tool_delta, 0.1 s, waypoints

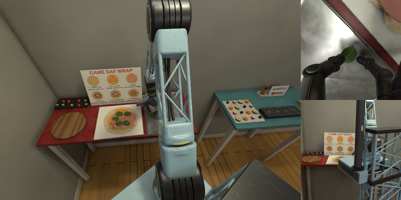R 13 801 675, 2 100 -2, -75 3 67, 28, tips 0 -27 176, 30 125 157, 0 25 178, -30 124 157. Base. Camera 839, 0 71 71, 100 0 0

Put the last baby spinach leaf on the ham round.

R500500512500500500497t500501500i500500500m500498500r500500500 B500500501
